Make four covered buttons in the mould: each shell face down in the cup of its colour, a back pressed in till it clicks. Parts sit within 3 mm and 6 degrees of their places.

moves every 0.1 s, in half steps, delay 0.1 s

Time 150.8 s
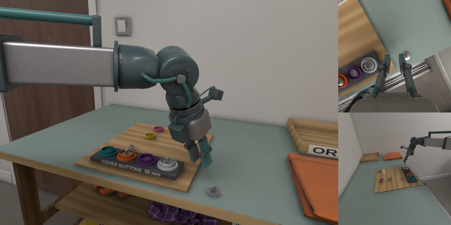C516 R522560363531591529567501426022e480507341

R531532478500518498500
R515526487
R506516496
R502508500
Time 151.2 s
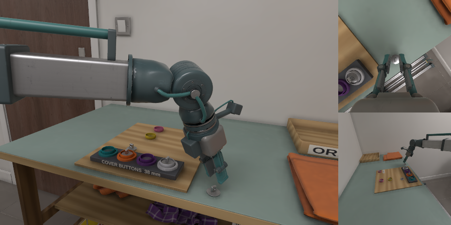C516 R529566358535591524557500418022e485512340

hold
R500502500
hold
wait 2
R500510500
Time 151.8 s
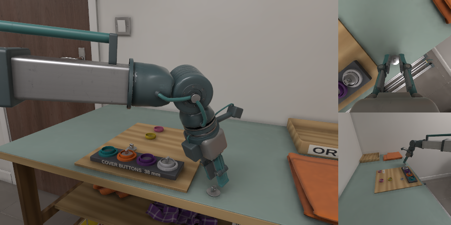C516 R529567358535591524557500418022e485513340

R500520500
R500526500
R500524500
R498520500
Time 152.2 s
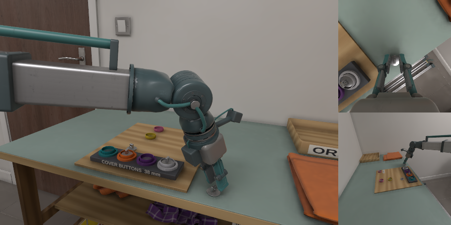C516 R529570358535591524557500418022e485515340

R500514500
hold
R500502500
R500500500500500500478
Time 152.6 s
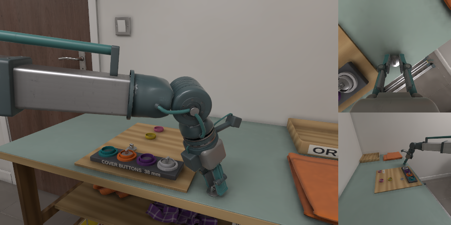C516 R529572358535591524557500418022e485518340

hold
hold
hold
hold
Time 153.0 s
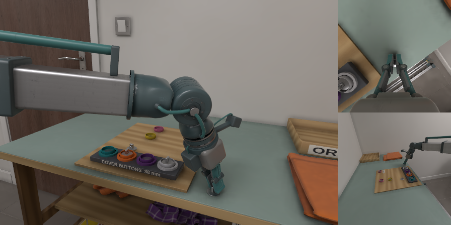C516 R529572358535591524557500418005e485518340

hold
hold
hold
R500494500
R498486500
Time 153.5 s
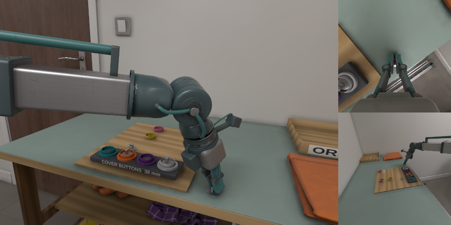C516 R529572358535591524557500418005e485518340

R492470504500506500500
R483458509500514500500
R463450520500522500500
R444448532500530500500
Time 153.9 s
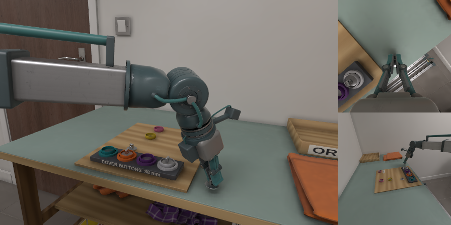C516 R527567359536591522553500415005e483514341

R423452545500534500500
R409460552500538500500
R401468556500540500500
R400476558500542500500
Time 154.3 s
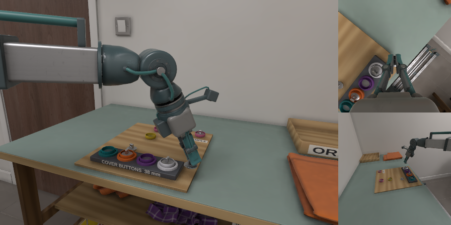C516 R514559367540591514534500406005e470507350

R400486558500542500500
R401494556502540500500
R413502550502534500500
R430508539502526500500
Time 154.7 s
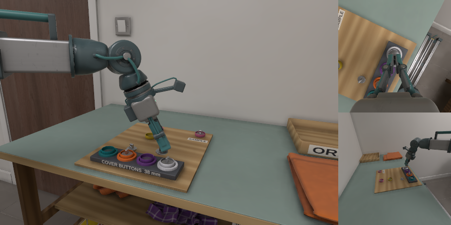C516 R497556377542590504510500401005e452504363

R456514527500516502500
R473516516500508502500
R488514507
hold
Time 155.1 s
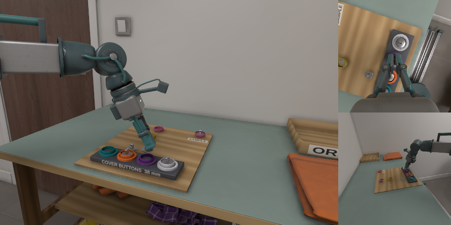C516 R489558381542591500500500400005e443506369

hold
hold
R500510500
R498520500
R500526500
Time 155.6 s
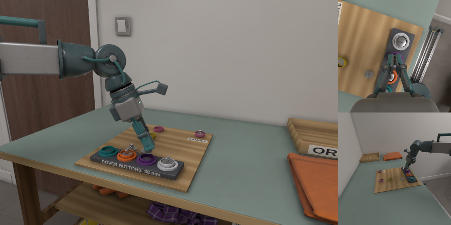C516 R489559381542591500500500400005e443507369

R500524502
R500520502
R500518500
R500516500
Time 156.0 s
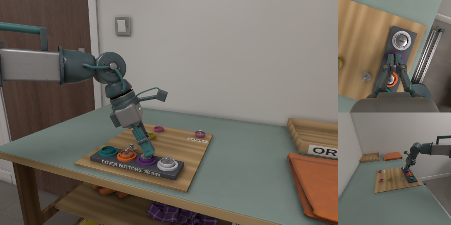C516 R489564382542591500500500400005e443510369

R502516500
R502520500
R502524500
R504526500
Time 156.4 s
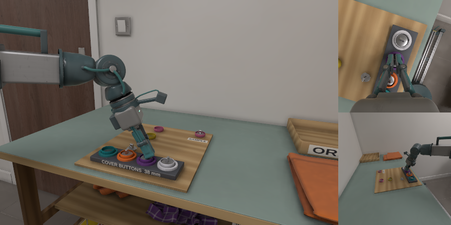C516 R489565382543590500500500400005e443511369

R504526500
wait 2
R502514500
R500504500498502502510
R500500500498502502503
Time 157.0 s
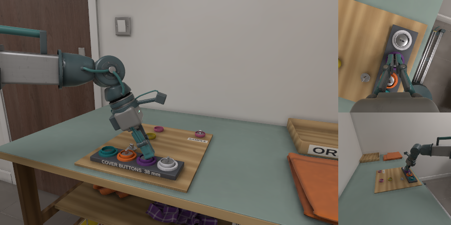C516 R489565382543590501501500400005e443512369

hold
R500496500
R500492500
R500492500
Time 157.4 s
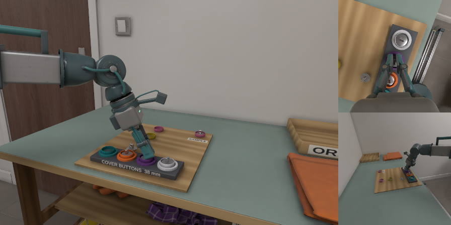C516 R489565381542591500500500400008e443511370

R500494500
hold
hold
hold
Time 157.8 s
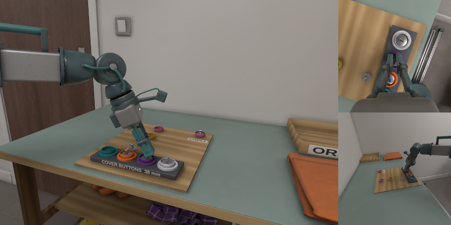C516 R489564382542591500500500400008e443510370

R500494500500500500514
R500486500
R496476506500506500500
R491472517500514500500
R480474535500524500500
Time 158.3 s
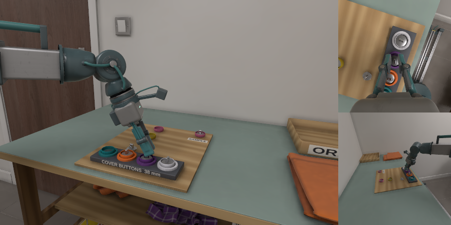C516 R488562382542591499499500400022e443509370

R471482550500534502500
R462492563502540502500
R458500571502544502500
R457510573500546500500
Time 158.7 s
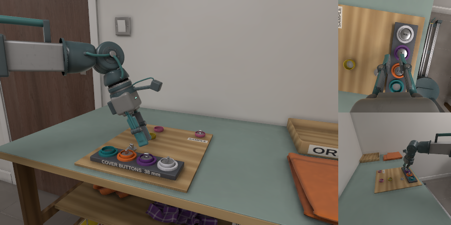C516 R484558389541591492481500402022e440505380

R459516573500546500500
R464524560500540502500
R473526548500530502500
R482524529500520502500
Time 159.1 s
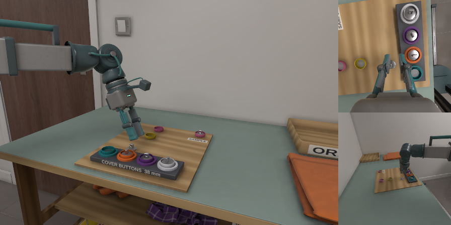C516 R477560402537591482456500410022e437507396

R489520517
R495516508
hold
hold
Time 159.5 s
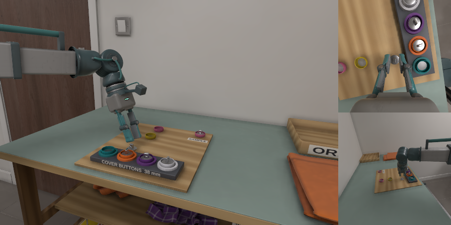C516 R474564406535591479448500415022e436510401

R500502500
hold
hold
R500510500
R500520500
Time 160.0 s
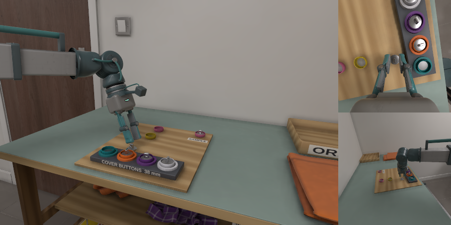C516 R474565406534591479448500415022e436511401

R500526500
R502524500
R500518500
R500514500
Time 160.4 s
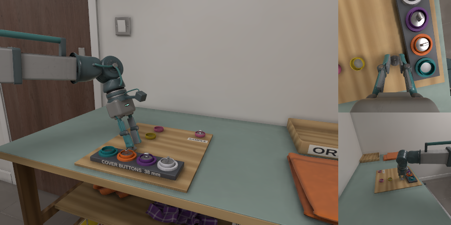C516 R474569406535591479448500415022e436514401

hold
hold
hold
R500500500502500498478
hold
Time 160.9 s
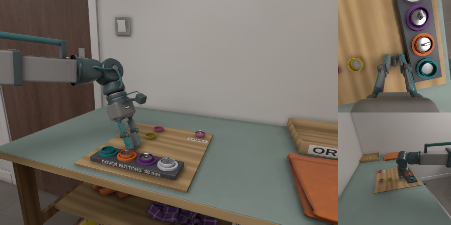C516 R474570406534591479448500415022e436516401

R500500500500500500500
hold
hold
hold
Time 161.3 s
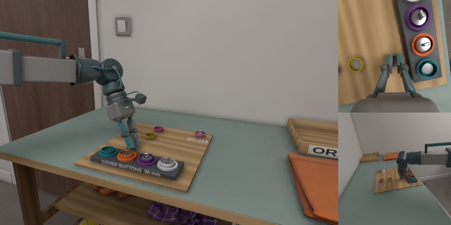C516 R474570406535591479448500415006e436516401

hold
hold
hold
hold
R500492500
